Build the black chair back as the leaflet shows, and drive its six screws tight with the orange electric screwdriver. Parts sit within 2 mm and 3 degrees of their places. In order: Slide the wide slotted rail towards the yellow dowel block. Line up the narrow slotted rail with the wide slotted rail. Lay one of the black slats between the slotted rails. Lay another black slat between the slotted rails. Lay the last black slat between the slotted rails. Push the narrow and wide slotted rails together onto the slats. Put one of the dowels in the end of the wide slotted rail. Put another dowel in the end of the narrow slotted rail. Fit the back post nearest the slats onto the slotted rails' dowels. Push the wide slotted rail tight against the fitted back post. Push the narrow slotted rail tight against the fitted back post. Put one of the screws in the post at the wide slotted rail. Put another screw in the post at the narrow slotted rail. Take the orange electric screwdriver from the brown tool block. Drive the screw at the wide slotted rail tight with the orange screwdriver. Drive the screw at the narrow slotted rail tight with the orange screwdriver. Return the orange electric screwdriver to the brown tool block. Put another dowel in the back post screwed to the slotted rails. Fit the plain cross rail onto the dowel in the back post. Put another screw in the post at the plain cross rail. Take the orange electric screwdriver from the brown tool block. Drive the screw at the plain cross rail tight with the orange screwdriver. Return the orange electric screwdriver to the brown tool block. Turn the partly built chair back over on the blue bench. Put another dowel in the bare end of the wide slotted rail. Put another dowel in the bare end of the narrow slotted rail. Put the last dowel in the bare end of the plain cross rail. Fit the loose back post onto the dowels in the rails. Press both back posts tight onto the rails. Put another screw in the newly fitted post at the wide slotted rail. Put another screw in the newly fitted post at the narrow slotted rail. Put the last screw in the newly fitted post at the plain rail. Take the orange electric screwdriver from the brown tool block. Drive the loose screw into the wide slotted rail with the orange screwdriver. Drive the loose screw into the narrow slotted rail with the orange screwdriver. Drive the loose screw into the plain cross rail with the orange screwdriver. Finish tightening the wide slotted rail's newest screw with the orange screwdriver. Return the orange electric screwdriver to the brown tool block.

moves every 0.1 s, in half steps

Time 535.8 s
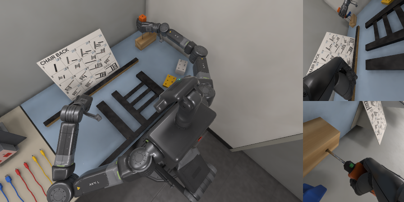C565 R494686504454511588413510453000t514540619i522557622m504545620r488554621l473562609e591674418 L426694331475597504483500401000t521456580i518453624m506457575r490460566l478461560e428675233

R501508497
R501506497
R501508497m500496497
R501508497
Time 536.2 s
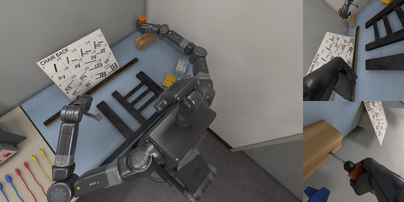C565 R494688504454511588413510453000t514540619i522557622m505546621r488554621l473562609e591676418 L426694331475597504483500401000t521456580i518453624m506457575r490460566l478461560e428675233

R501508497
R500506496m500498499
R501508497
R501508497
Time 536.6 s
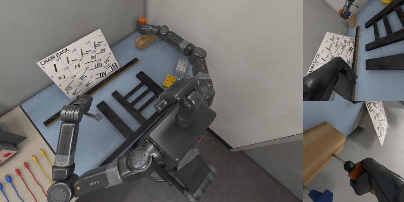C565 R494691504454511588413511453000t514540619i522557622m504545620r488554621l473562609e591677418 L426694331475597504483500401000t521456580i518453624m506457575r490460566l478461560e428675233

R501508497
R501506497
R501508497
R501508497
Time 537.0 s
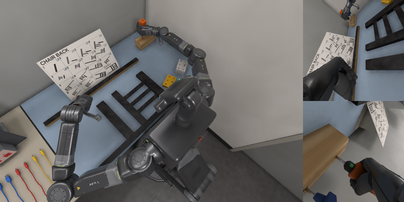C565 R494693504454511588413510453000t514540619i522557622m504545620r488554621l473562609e591679418 L426694331475597504483500401000t521456580i518453624m506457575r490460566l478461560e428675233

R501508497
R501506497
R501504497
hold
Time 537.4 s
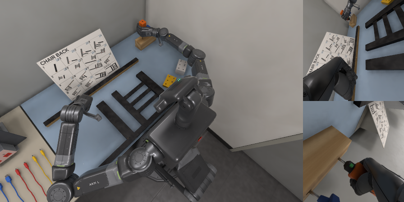C565 R494696504454511588413511453000t514540619i522557622m504545620r488554621l473562609e590680417 L426694331475597504483500401000t521456580i518453624m506457575r490460566l478461560e428675233

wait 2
Rt500518493i499489497m500499500l500498500
Rt500503499i500498500m500499500l500499500
Rt500499500i500501500m500501500r500501500l500501500
Rt500499500i500501500m500502500r500502500l500501500
Ri500501500m500503500r500503500l499502500
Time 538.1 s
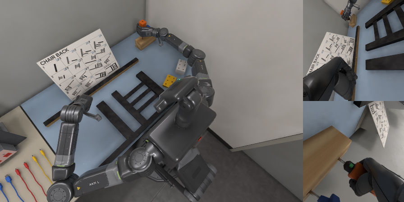C565 R494696504454511588413510453002t515537620i522560623m504547621r488555621l473564609e590680417 L426694331475597504483500401000t521456580i518453624m506457575r490460566l478461560e428675233

Rt499499500i500501500m500503500r500503500l499503500
Rt499491502i500509501m499513502r500510500l499508500
Rt499480503i500519501m499523503r500519500l498515500
Rt500470503i500528501m500526504r500523500l500517500
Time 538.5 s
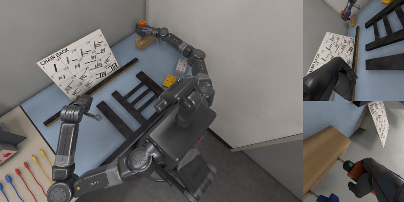C565 R494695504454511588413510453030t514524623i522574625m503564623r488569621l471575609e590680417 L426694331475597504483500401000t521456580i518453624m506457575r490460566l478461560e428675233

Ri499522501m501525503r500517501l500517500
R499500498t501488501i499510501m501517502r500514500l501510500
Ri499500500m500510500
Rt500501500i500496500l501501500
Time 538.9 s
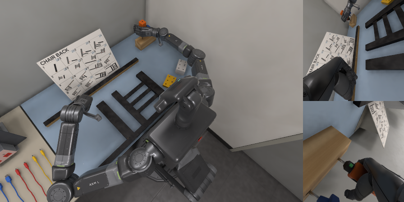C565 R494696504454512588413510453065t515507624i521588625m504585625r488586622l472588609e590680417 L426694331475597504483500401000t521456580i518453624m506457575r490460566l478461560e428675233

Rt500501500i500497500m500502500
hold
hold
R510488483
R519480467
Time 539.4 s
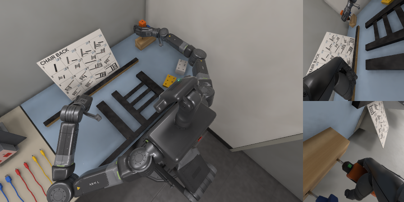C565 R495695502454512588413510453064t515507624i521586625m504586626r488587621l473589609e592680417 L426694331475597504483500401000t521456580i518453624m506457575r490460566l478461560e428675233

R525476455
R526476451
R526474451
R526474451
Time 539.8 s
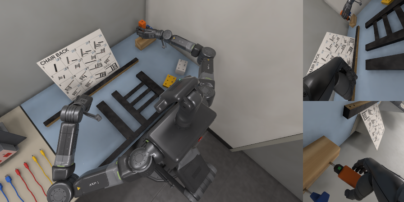C565 R501690492454511588412510453064t515507624i521586625m504586626r488587621l473589609e604674416 L426694331475597504483500401000t521456580i518453624m506457575r490460566l478461560e428675233

R526474451
R525476454
R521480460
R516484470
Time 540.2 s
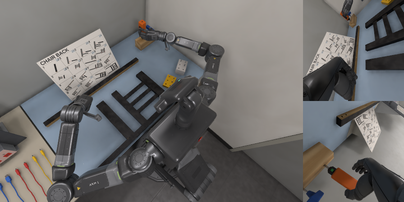C565 R505686483454512588413510453064t515507624i521586625m504586626r488587621l473589609e613666414 L426694331475597504483500401000t521456580i518453624m506457575r490460566l478461560e427675233

R510490481
hold
hold
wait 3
Lt500500508i498491502
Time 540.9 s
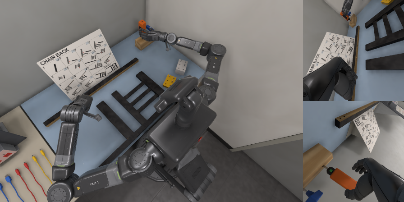C565 R506685482454512588413510453064t515507624i521586625m504586626r488587621l473589609e615664413 L426694331475597504483500401000t521456580i518453624m506457575r490460566l478461560e427675234

Lt498508529i497472504
Lt495532543i497455503
Lt495551534i499455499l501500500
Lt497546516i500463495
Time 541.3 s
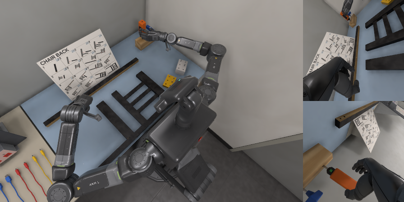C565 R506685482454512588413510453064t515507624i521586625m504586626r488587621l473589609e615664413 L426694331475597504483500401031t516482622i515415628m506457575r490460566l478461560e427675234

Lt499529501
Lt500512498
hold
hold
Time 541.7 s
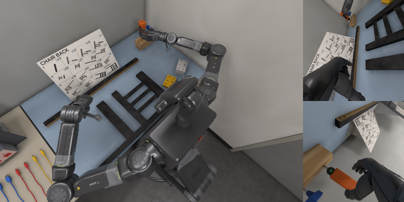C565 R506685482454512588413510453064t515507624i521586625m504586626r488587621l473589609e615664413 L426694331475597504483500401071t515511623i515394624m506457575r490460566l479461560e427675233

hold
Rl499501500
Rt500497501i499504501m500492498r500497500
Rt500491501i497511501m500476487r500482494l501489501
Rt500485500i495516499m502461466r501459475l505463493
Rt500484498i495514497m502468459r502459456l507450470
